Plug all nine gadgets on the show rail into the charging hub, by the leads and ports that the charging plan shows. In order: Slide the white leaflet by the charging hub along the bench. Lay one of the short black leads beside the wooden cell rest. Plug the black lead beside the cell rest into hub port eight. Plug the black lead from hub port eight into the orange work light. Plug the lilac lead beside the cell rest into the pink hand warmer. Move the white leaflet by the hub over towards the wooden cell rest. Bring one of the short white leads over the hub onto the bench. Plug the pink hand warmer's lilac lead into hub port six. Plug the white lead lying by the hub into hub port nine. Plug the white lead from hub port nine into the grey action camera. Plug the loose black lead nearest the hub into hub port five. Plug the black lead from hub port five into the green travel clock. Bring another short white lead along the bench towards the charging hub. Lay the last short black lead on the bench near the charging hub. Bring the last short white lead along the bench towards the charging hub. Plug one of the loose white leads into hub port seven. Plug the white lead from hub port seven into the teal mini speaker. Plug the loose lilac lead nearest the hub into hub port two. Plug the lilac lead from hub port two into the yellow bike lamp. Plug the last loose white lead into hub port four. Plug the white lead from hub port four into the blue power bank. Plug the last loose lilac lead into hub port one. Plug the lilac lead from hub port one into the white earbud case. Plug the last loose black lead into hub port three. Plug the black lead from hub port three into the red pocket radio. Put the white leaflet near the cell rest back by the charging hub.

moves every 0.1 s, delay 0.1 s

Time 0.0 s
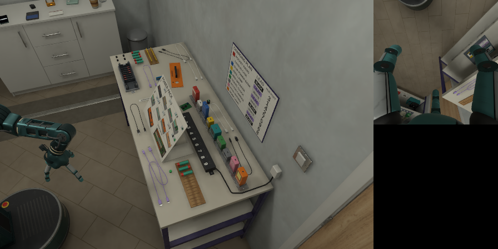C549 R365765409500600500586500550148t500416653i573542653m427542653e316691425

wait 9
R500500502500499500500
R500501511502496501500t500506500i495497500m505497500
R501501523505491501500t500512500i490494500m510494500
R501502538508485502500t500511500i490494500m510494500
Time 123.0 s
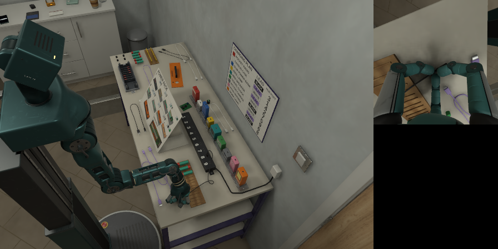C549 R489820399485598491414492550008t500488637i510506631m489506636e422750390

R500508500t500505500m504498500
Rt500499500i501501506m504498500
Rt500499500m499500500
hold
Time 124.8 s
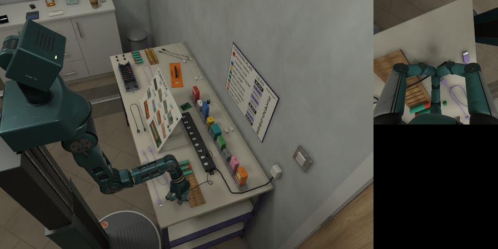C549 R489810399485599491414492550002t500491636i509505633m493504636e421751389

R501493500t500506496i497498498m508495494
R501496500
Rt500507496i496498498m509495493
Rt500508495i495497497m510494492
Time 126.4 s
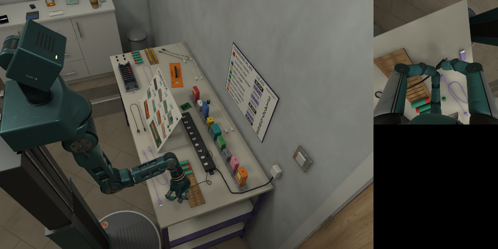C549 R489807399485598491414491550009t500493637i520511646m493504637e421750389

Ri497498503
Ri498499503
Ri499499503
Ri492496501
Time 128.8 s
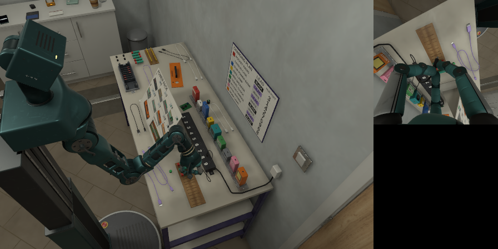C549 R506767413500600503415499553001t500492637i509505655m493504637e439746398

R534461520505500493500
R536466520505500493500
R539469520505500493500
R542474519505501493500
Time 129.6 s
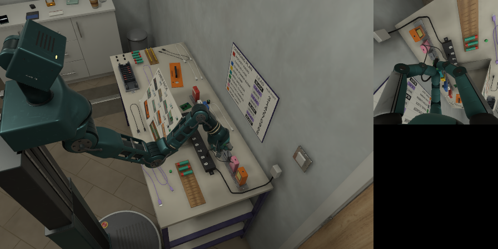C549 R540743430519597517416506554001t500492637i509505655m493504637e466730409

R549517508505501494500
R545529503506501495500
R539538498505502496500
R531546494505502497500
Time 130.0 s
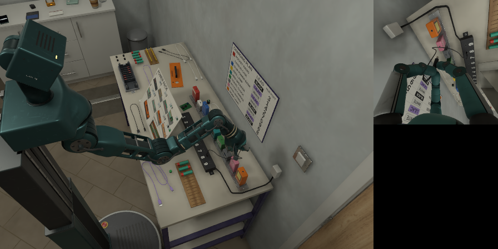C549 R560751432525594524417508556001t500492637i509505655m493504637e473723408

R524548491505501498500
R517546489505501498500
R511540489504501498500
R506531491503501498500
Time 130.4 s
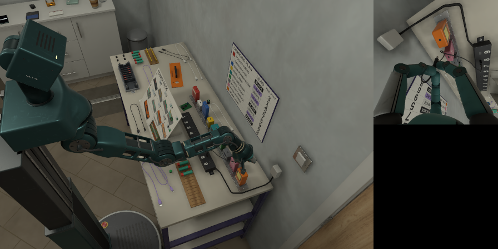C549 R570769429527592529418505558001t500492637i509505655m493504637e476721405

R503523492502501499500
R501512496
hold
R500500500
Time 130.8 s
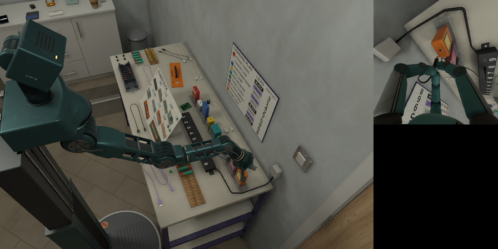C549 R571777427528591531419505558001t500492637i509505655m493504637e477721403

hold
R500501500
R500503500e499504500
R500506500e499507499
R499508500e499508499
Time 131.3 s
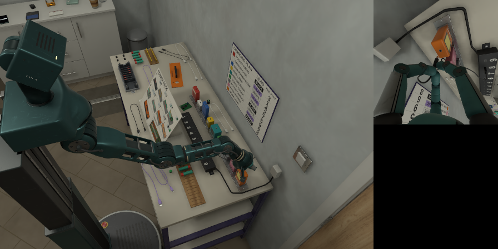C549 R571778427528591531419505558001t500492637i509505655m493504637e477721403

R500504500
hold
hold
hold
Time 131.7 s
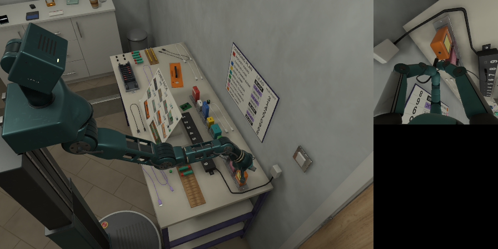C549 R571780427528591531419505558001t500492637i509505655m493504637e477723403

R501502500501499502500
R501505500501497504500
R502506499501497505500
R502506499501497505500
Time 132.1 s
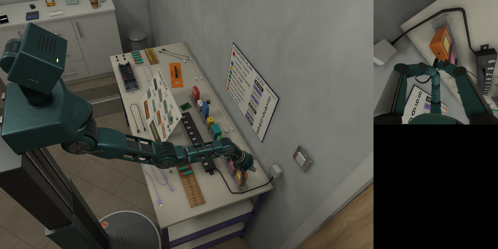C549 R571781427524591533417501556001t500492637i509505655m493504637e479721402

R501504500
R500504500
R499505500
R500505500
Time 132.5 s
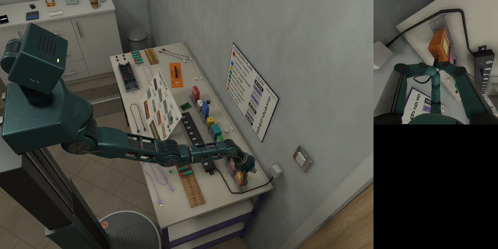C549 R572783427520592534416498555001t500492637i509505655m493504637e482717402

R500507500
R500510500i505503499
R500512500i508504500
R499515500i508504500
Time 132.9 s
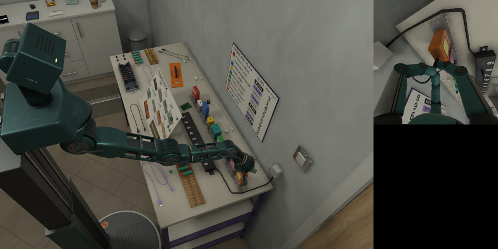C549 R572784427521591534416499555002t500492636i511506654m493504637e483716402

R497518499i507504499
R496520499i498499498
R495520498i495497499
hold
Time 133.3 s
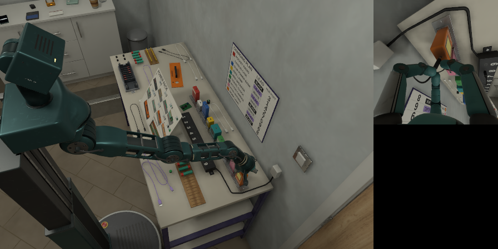C549 R574785428523591535416500555007t500492635i516509653m493504635e485712403

Ri494497499
Ri490494497
R493517497i487493495
R493509496i486492494
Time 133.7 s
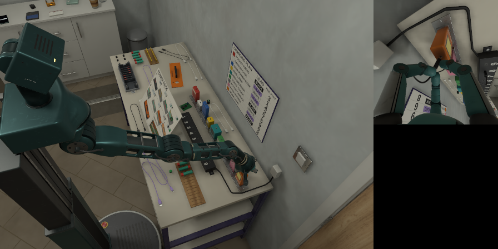C549 R573785428522591535416500555006t500492635i515509655m493504635e486711403

R494501496i485491492
R496496497i485491491
R499493499
R500490501i503501500
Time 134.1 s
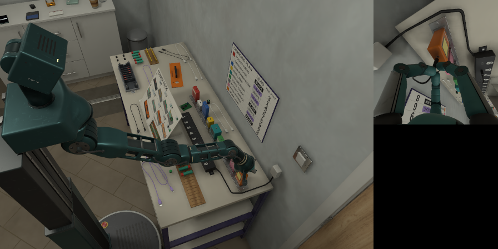C549 R572783427520592534416498555001t500492636i509505652m493504637e482717402

R499490502i504503501
R498493501i508505502
R499496501i507504502
Ri504502501
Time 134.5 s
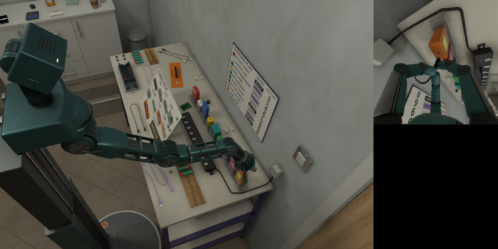C549 R571780427520592534416498555004t500492636i514508653m493504637e481718402

R501499500i499499500
hold
hold
R499500500
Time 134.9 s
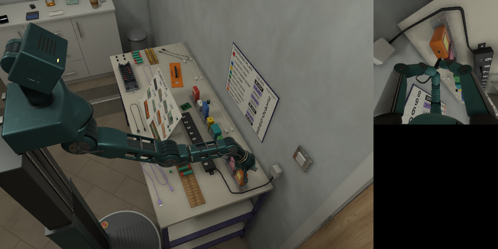C549 R572780427520592534416498555005t500492636i515509654m493504637e481718402

hold
hold
hold
R500502500501501497500
R500503500501502494500
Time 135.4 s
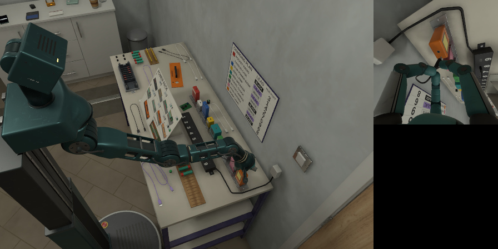C549 R571780427520592534416498555005t500492636i515508654m493504637e481718402

R499504500501503492500
R499503500501504492500
R499504499501504492500
R500504499501503492500
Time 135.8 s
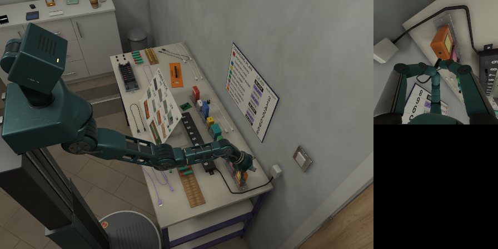C549 R572781427530589534419505558005t500492636i515508654m493504637e476725402

R500504499501503492500
R500503500501503492500
R499504500500502495500
R499505500
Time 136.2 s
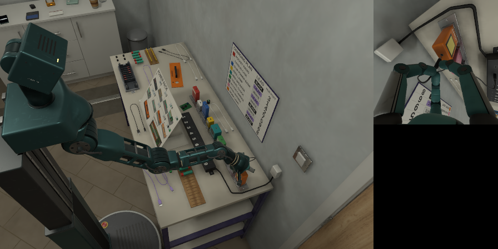C549 R572782427542584534423514562005t500492636i515508654m493504637e470730401

R500505500
R500505500
R500508500i495497499
R500511500i491495497
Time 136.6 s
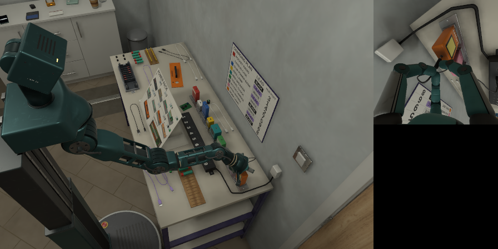C549 R572783427544584533423515562005t500492636i515509654m493504637e470730402

R500512500i487493496
R500515500i486492494
R501517500i485491492
R502520501i484491491
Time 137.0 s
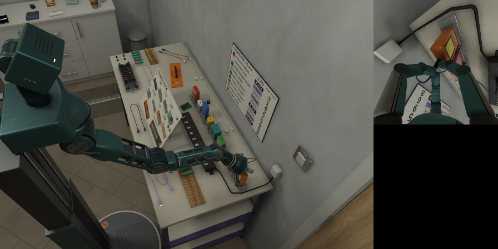C549 R571784427544583534423516562004t500492636i513508655m493504637e470730402

hold
hold
hold
R503509500
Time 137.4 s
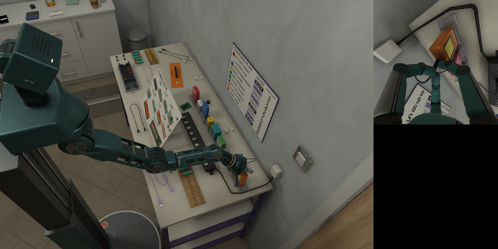C549 R571785427545583534423516562004t500492635i513507654m493504636e471730402

R503500499
R504495499
R503491500i499499499
R502488501i497498497
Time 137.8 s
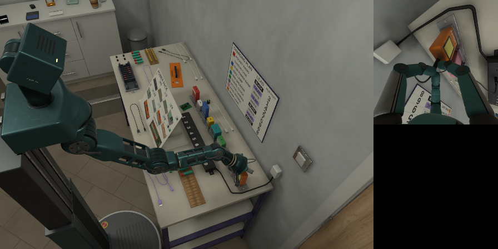C549 R571785427543584533423514562003t500492636i512507654m493504637e470731402

R502487501i495497496
R500491501i492496494
R500496501i492496495
Ri493496496
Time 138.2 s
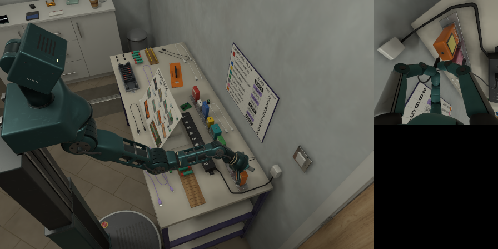C549 R572780427543584533423515562002t500492636i511506652m493504637e470731402

Ri494497499
R500499500
hold
hold
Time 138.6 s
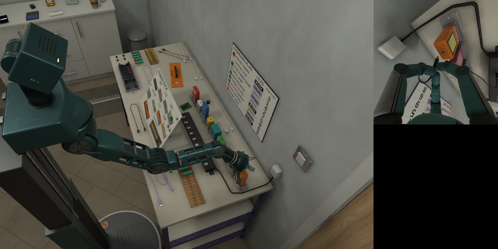C549 R572780427543584533423515562000t500492637i508505651m493504637e470731402

hold
hold
R500502500500499503500
R500504499500498506500
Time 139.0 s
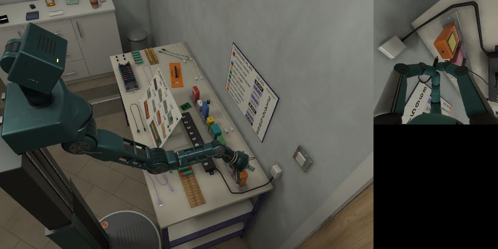C549 R572780427543584533423515562000t500492637i508505652m493504637e470731402

R501503499499498507500
R501504499499497507500
R501503499500497507500
R500504499500497507500
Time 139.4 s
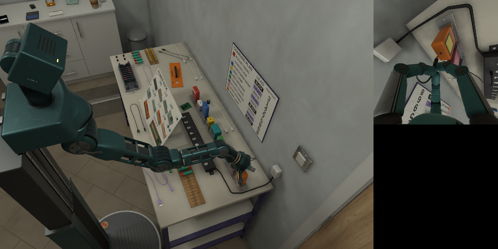C549 R572781427534588534420508560000t500492637i508505652m493504637e474727402

R500503499499497507500
R500503499499497507500
hold
R500501500i503502501
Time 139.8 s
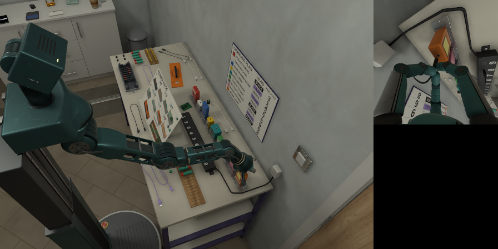C549 R571783427524591535417500556000t500492637i508505652m493504637e479720402

Ri505503501
Ri507504502
Ri506503502
R500501500500500501500i501500501
